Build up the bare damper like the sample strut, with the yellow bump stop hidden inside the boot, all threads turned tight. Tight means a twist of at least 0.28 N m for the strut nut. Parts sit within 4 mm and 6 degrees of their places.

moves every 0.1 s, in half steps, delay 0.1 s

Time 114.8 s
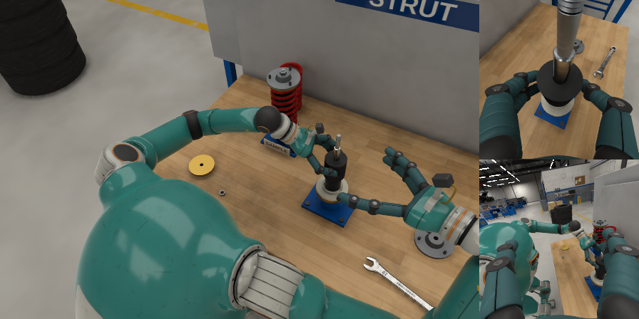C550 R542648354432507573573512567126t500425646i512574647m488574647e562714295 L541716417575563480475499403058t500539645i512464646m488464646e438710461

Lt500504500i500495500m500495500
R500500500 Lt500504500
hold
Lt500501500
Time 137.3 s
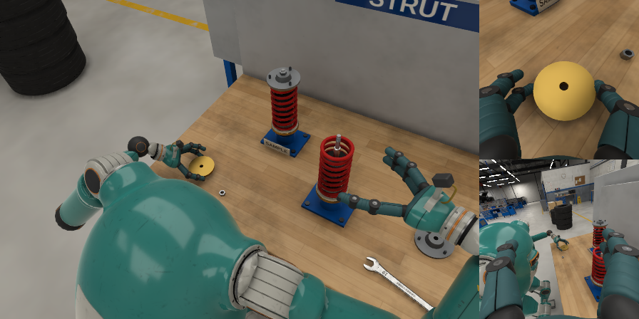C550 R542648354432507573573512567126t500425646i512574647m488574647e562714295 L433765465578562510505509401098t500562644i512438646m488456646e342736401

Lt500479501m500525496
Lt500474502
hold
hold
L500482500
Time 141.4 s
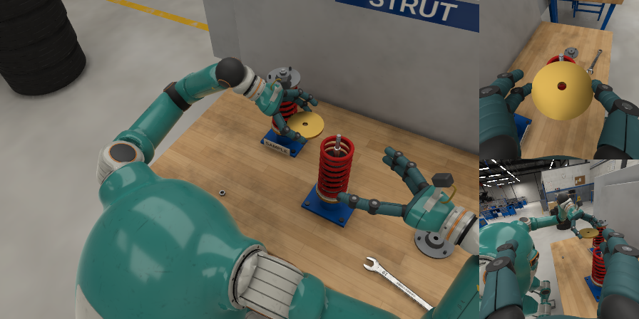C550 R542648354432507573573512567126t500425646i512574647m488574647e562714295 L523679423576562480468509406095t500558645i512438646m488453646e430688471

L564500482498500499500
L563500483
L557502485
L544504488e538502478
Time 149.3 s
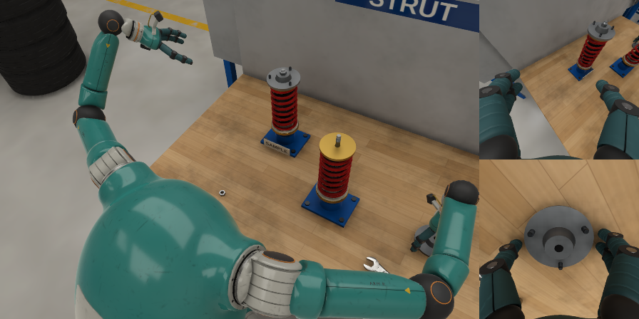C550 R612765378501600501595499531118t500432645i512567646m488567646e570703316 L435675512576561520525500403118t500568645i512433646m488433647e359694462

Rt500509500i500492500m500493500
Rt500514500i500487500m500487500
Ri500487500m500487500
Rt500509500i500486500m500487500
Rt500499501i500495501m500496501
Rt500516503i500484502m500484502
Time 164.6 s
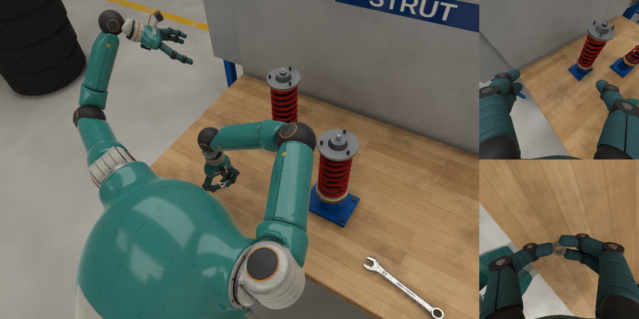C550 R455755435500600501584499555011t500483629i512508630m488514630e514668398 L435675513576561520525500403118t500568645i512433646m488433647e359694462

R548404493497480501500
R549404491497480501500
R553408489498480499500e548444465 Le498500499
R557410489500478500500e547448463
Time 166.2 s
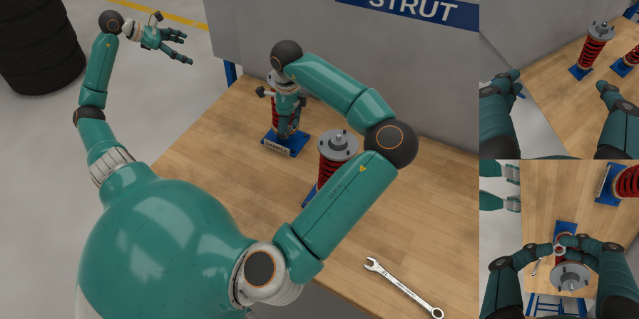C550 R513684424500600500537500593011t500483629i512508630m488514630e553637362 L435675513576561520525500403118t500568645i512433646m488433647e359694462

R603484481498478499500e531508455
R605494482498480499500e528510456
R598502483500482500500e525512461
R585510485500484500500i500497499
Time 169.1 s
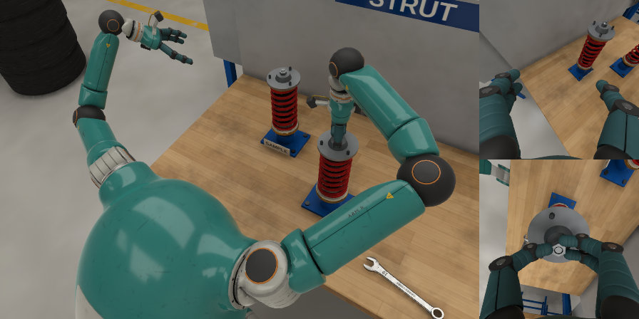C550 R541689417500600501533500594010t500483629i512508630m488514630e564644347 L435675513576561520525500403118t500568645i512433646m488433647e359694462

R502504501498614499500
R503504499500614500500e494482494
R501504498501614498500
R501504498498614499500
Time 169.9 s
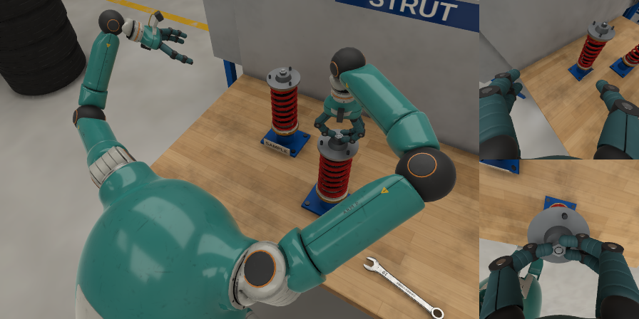C550 R542689418500600500590500457010t500484629i512508630m488514630e562638346 L435675513576561520525500403118t500568645i512433646m488433647e359694462

R498504499500616500500e491482495
R498504499500614500500
R498502499500614500500
R498502499500614500500e490480497
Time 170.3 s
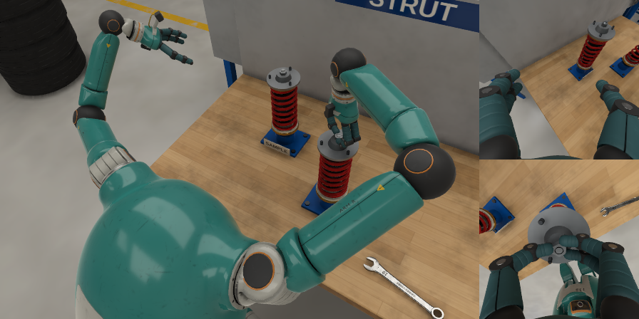C550 R543690417500600500527500404010t500484629i512508630m488514630e560634345 L435675513576561520525500403118t500568645i512433646m488433647e359694462

R497502501500614500500
R497502501500614500500
R497502501500614500500e487480499
R497502501501614498500
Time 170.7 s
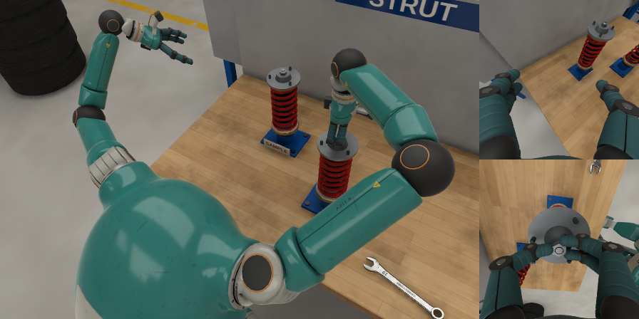C550 R542690417500600500446500416010t500484629i512508630m488514630e558630344 L435675512576561520525500403118t500568645i512433646m488433647e359694462

R496502502501614498500
R498502503500614500500
R498502503500614500500e483478502
R498502503501616498500e490488501
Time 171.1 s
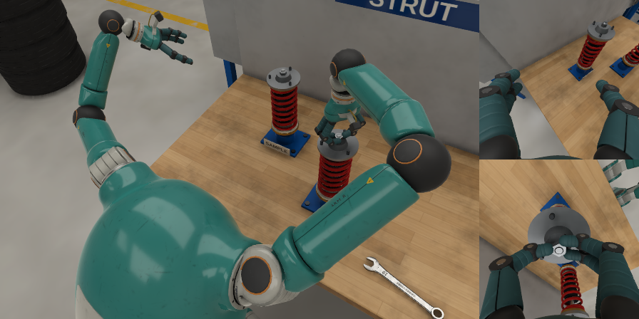C550 R542690417500600500401500484010t500484629i512508630m488513630e555626344 L435675512576561520525500403118t500568645i512433646m488433647e359694462

R500502504501616498500
R501502503500614500500
R501502503500606500500
R502502504501568498500
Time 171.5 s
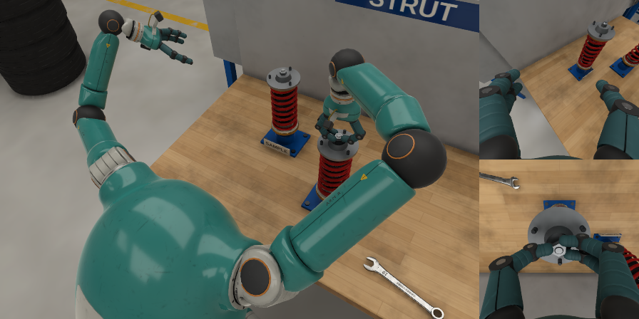C550 R541690417500600500422500563010t500484629i512508630m488513630e553623344 L435675513576561520525500403118t500568645i512433646m488433647e359694462

R503502502501526498500
R503502502
hold
Rt500505497i500497499m500494497
Rt500502499i500499500m500498499
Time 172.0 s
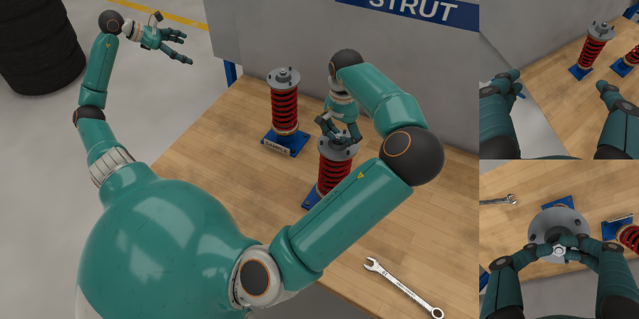C550 R541690417500600500437500577010t500483629i512508630m488514630e552622344 L435675513576561520525500403118t500568645i512433646m488433647e359694462

Rt500499500i500501500m500501500
Rt500498500i500502500m500502500
Rt500497500i500504500m500503500
Rt500496500i500505500m500504500
Rt500492500i500514500m500508500
Rt500495500i500515500m500506500
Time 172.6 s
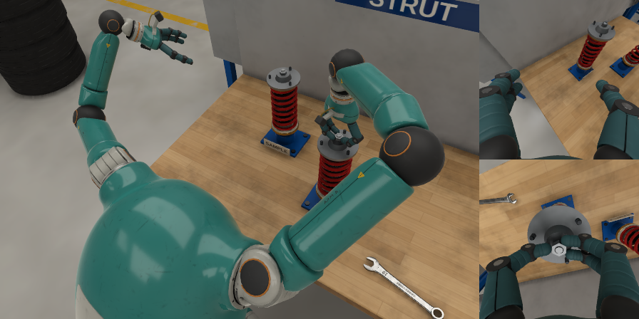C550 R542690417500600500437500577017t500480629i512512630m488517630e552622344 L435675513576561520525500403118t500568645i512433646m488433647e359694462

Rt500498500i500510500
Ri500503500
R500500500500492500500i500499500
R500500500499452502500
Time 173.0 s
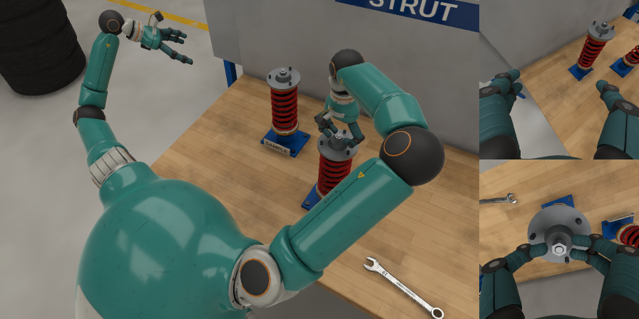C550 R542690417500600500436500577031t500476629i512525630m488522630e552622344 L435675513576561520525500403118t500568645i512433646m488433647e359694462

R500500500499408502500
R500500500500388500500e514518499
R501500498500384500500
R500498500499384502500
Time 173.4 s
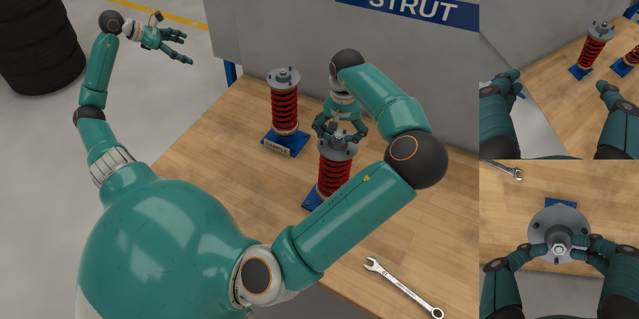C550 R542690417500600500405500531030t500476629i512523630m488523630e554625344 L435675513576561520525500403118t500568645i512433646m488433647e359694462

R502500501499384502500
R502500501500384500500e511516502
R500500500500384500500
R500498500499384502500
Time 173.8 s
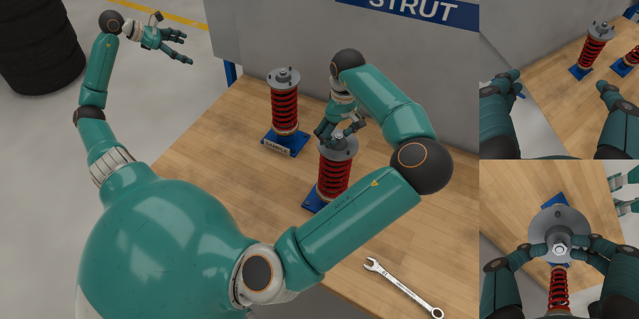C550 R542690417500600500415500448030t500476629i512523630m488523630e557629344 L435675513576561520525500403118t500568645i512433646m488433647e359694462

R500500500499384502500e510518503
R502500501500384500500
R500500500500384500500
R499500502499384502500e507516504
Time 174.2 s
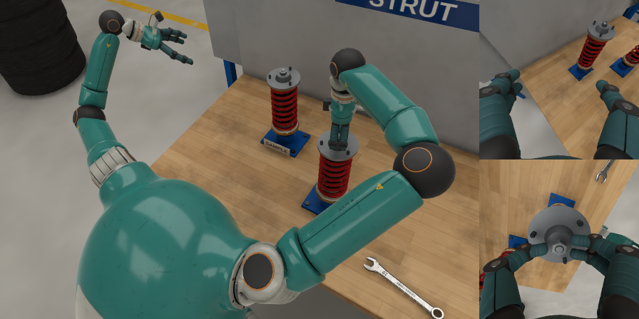C550 R542690417500600500484500401030t500476629i512523630m488523630e560633345 L435675513576561520525500403118t500568645i512433646m488433647e359694462

R500500500499382502500
R499498502499382502500
R500500500500384500500e507516504
R499500502500384500500
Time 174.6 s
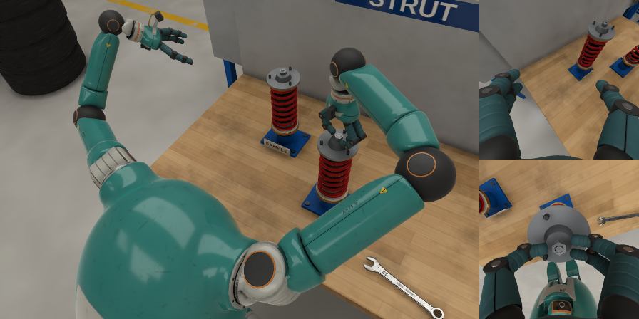C550 R542689417500600500565500424030t500476629i512523630m488523630e561637346 L435675513576561520525500403118t500568645i512433646m488433647e359694462

R500500500499384502500
R502500501499384502500e506514501
R500500500499384502500
R499498502500384500500
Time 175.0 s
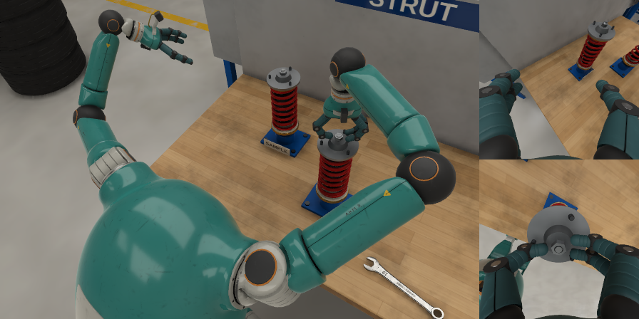C550 R542689417500600500600500501030t500476629i512523630m488523630e563641346 L435675513576561520525500403118t500568645i512433646m488433647e359694462

R499500502500384500500e504514505
R500500500499384502500
R500500500499390502500
R500500500500430500500
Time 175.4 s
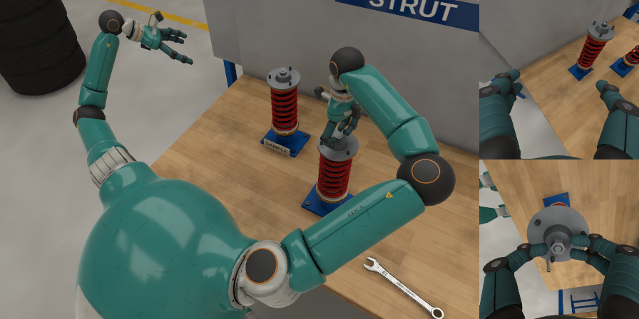C550 R542689418500600500565500576030t500476629i512523630m488523630e564644347 L435675513576561520525500403118t500568645i512433646m488433647e359694462

hold
hold
hold
Rt500505500i500496500m500495500
hold
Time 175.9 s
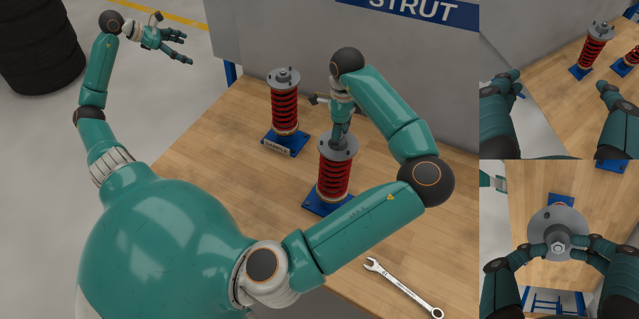C550 R542689417501600500538500592030t500476629i512523630m488523630e564646348 L435675513576561520525500403118t500568645i512433646m488433647e359694462

Ri500496500m500495500
Rt500503500i500496500m500495500
Rt500499500i500496500m500495500
Rt500497500i500496500m500495500
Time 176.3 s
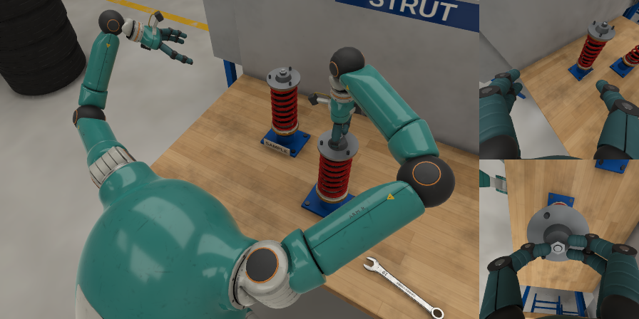C550 R542689417501600500539500592020t500481629i512519630m488517630e564646348 L435675513576561520525500403118t500568645i512433646m488433647e359694462

Ri500496501m500495500
Ri500496500m500495500
Ri500495500m500495500
Ri500495500m500501500
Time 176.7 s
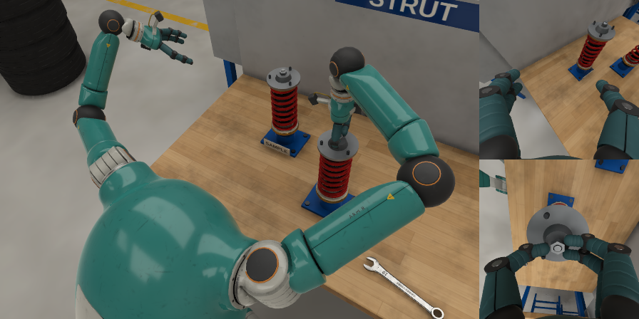C550 R542689418501600500539500592018t500478629i512514631m488512631e564646348 L435675513576561520525500403118t500568645i512433646m488433647e359694462

Ri500495500
Ri500495500
Rt500505499i500499499m500497499
Rt500507498i500498498m500494498
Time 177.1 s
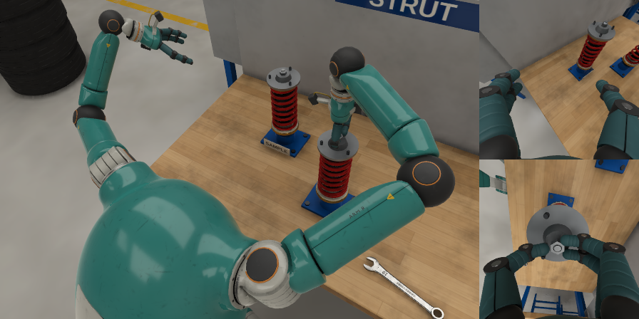C550 R542689418501600500539500592016t500478629i512510631m488512631e564646348 L435675513576561520525500403118t500568645i512433646m488433647e359694462

Rt500509497i500496497m500492497
Rt500505498i500497498m500494498
R500500500499526502500t500506498i500496498m500493497e499492495
R501500498499572502500
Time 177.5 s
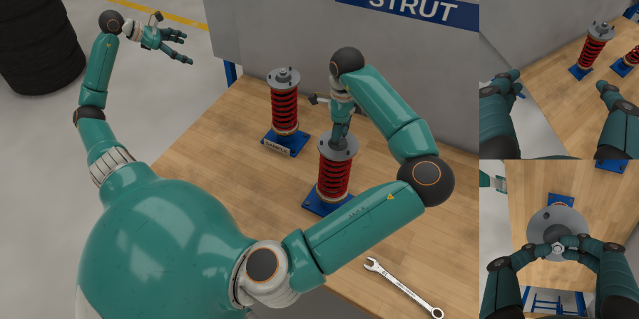C550 R542689418501600500539500592012t500482629i512510631m488511631e564646348 L435675513576561520525500403118t500568645i512433646m488433647e359694462

R501500498500604500500
R501500498500614500500
R499500497500616500500t500506497i500495497m500492496e495482493
R499502497498616499500t500507497i500494497m500491496
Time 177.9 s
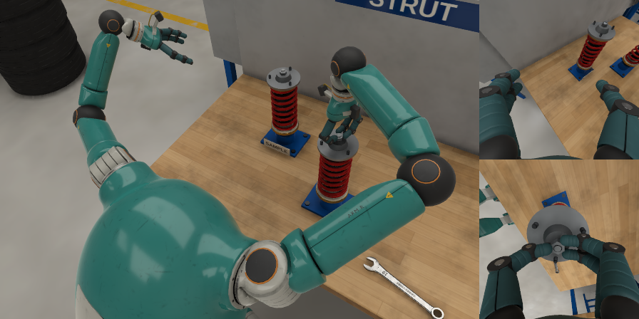C550 R542689417499600500587500549011t500482629i512510631m488511631e564643347 L435675513576561520525500403118t500568645i512433646m488433647e359694462

R499500497499616497500i500493496m500490495
R499500497501618498500e494482494
R497500498500618500500
R497500498500616500500i500494496m500491495
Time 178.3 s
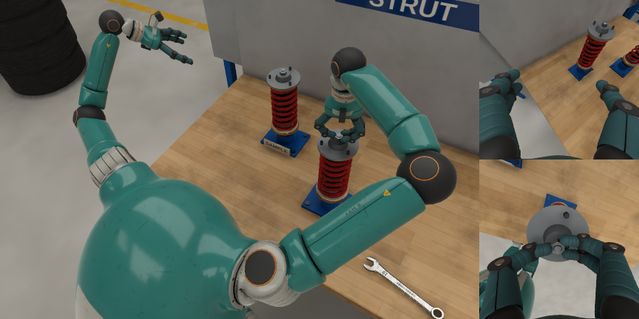C550 R543689417500600500594500465011t500482629i512509631m488511631e562639346 L435675513576561520525500403118t500568645i512433646m488433647e359694462

R497500498498616499500e490480497
R496500500499616497500
R496500500499616497500
R497500501501616498500e490480497
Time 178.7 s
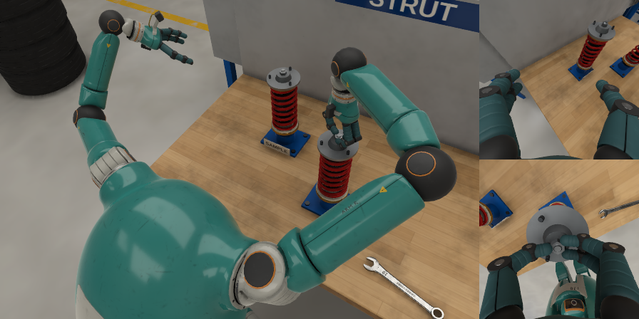C550 R542689417500600499533500406011t500482629i512510631m488511631e561635345 L435675513576561520525500403118t500568645i512433646m488433647e359694462

R496500502501616498500
R496500502501616498500
R498500503500616500500e488480500
R498500503500618500500
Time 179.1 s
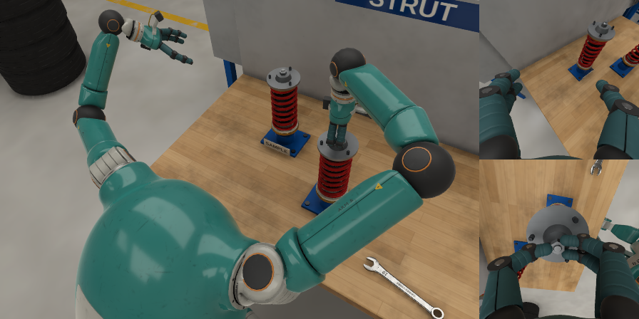C550 R542689417500600500450500413011t500482629i512509631m488511631e559632344 L435675513576561520525500403118t500568645i512433646m488433647e359694462

R498500503499618497500
R500500504499616497500
R500500504501616498500e483476502
R501500503501616498500
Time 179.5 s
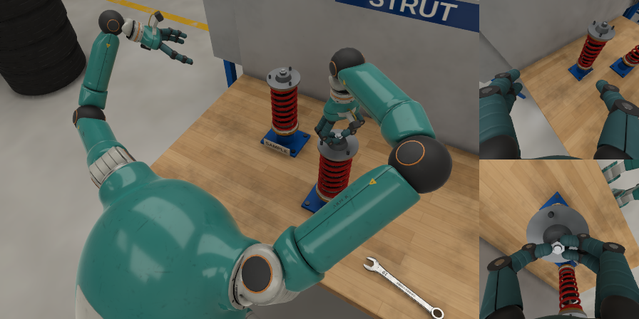C550 R541689417499600500402499482011t500482629i512509631m488511631e556628344 L435675513576561520525500403118t500568645i512433646m488433647e359694462

R502500504498616499500
R502500504498618499500
R503500502499592497500e481478501
R502500501501544498500
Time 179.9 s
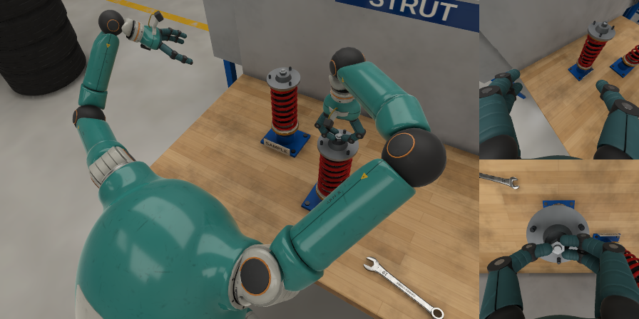C550 R541689417499600500423500564011t500482629i512509631m488511631e553623344 L435675513576561520525500403118t500568645i512433646m488433647e359694462

R502500501500512500500
hold
hold
Rt500504498i500497498m500495497
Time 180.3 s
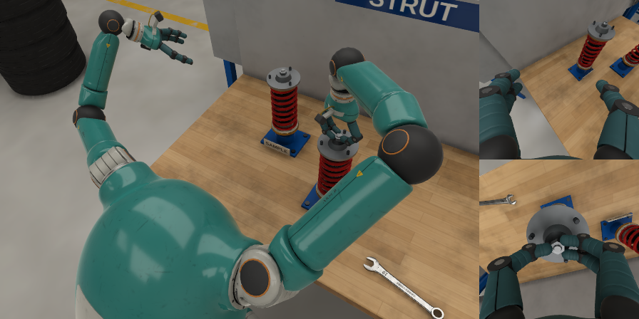C550 R541689418499600500437500578012t500482629i512510631m488511631e551621344 L435675513576561520525500403118t500568645i512433646m488433647e359694462

Rt500501500i500499500m500499500
Rt500498500i500502500m500502500
Rt500497500i500503500m500503500
Rt500496500i500504500m500504500
Rt500493500i500512500m500510500
Rt500495500i500514499m500510499
Rt500499500i500509499
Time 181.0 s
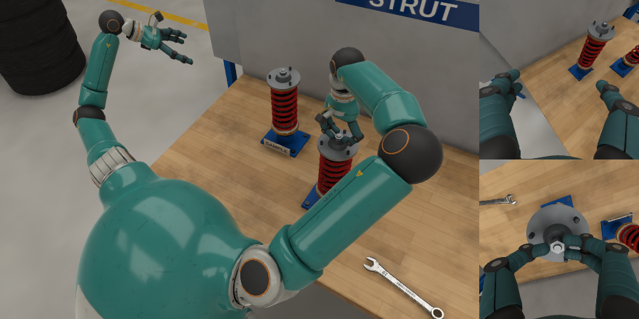C550 R542689418499600500437500578021t500477629i512515631m488516631e551621344 L435675513576561520525500403118t500568645i512433646m488433647e359694462

Rt500501500
Rm500501500
R500500500500474500500i500499500
R498500499500428500500
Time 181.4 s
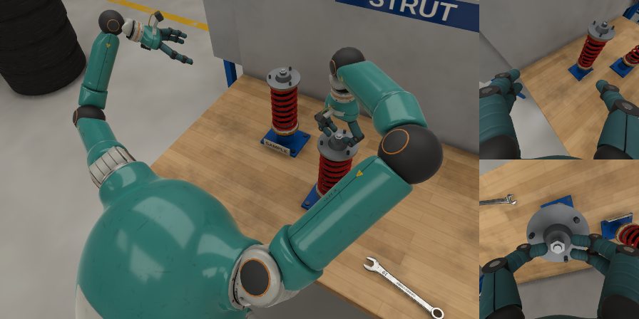C550 R542689418499600500437500578031t500476629i512524630m488523630e551621344 L435675513576561520525500403118t500568645i512433646m488433647e359694462

R499500497500396500500
R499500497499384502500
R500500500501382503500e514520499
R500500500502384501500
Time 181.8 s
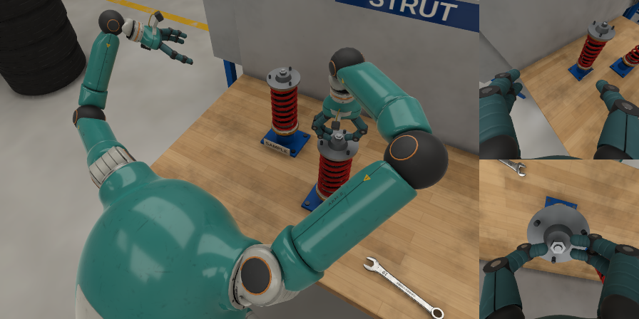C550 R541689417500600500402500522030t500476629i512523630m488523631e555625344 L435675513576561520525500403118t500568645i512433646m488433647e359694462

R501500498500384500500
R501500498500384500500
R500500500499384502500e511518502
R500500500499384502500
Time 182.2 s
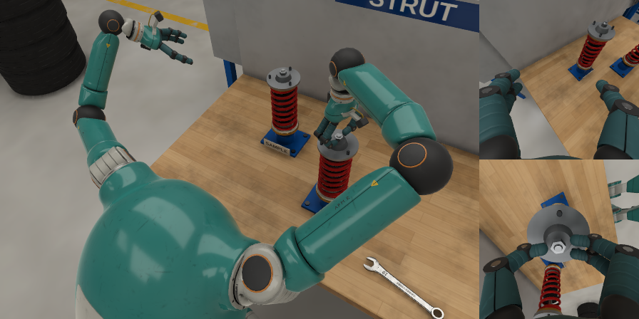C550 R542689417500600500420500440030t500476629i512523630m488523631e558630344 L435675513576561520525500403118t500568645i512433646m488433647e359694462

R500500500501384503500
R503500499502384501500e510516499
R503500499502382501500
R500500500500382500500
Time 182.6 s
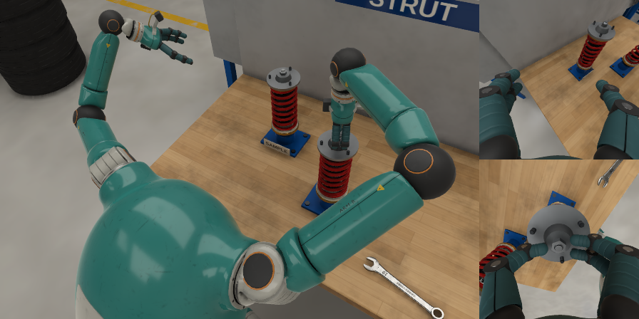C550 R542689417499600500494500400030t500476629i512523630m488523631e560634344 L435675513576561520525500403118t500568645i512433646m488433647e359694462

R502502501500384500500
R500502500499384502500e506514506
R502500501499384502500
R499498502502384501500
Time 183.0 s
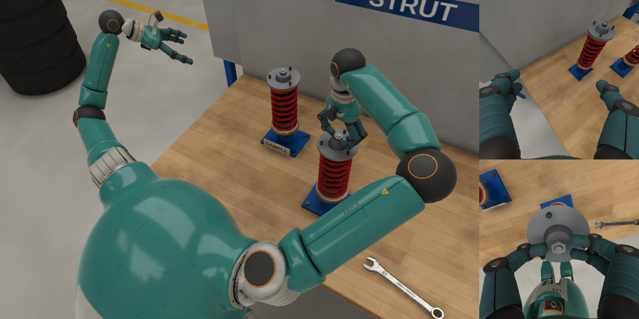C550 R542690417500600500573500431030t500476629i512523630m488523631e562638345 L435675513576561520525500403118t500568645i512433646m488433647e359694462

R499502502502384501500e505514503
R500500500500384500500
R500500500499384502500
R499500502499382502500
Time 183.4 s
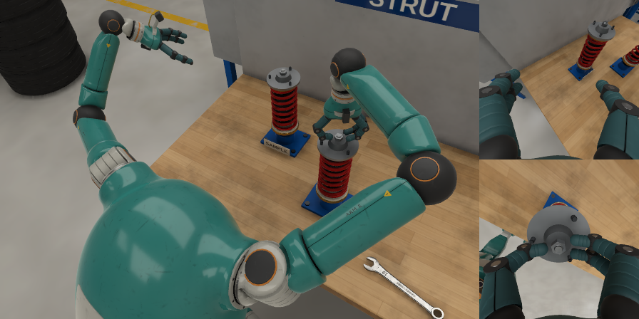C550 R542689417500600500599500511030t500476629i512523630m488523631e563641346 L435675513576562520525500403118t500568645i512433646m488433647e359694462

R501500503500384500500e504514505
R499500502502384501500
R498500499501408503500
R500502500499454502500
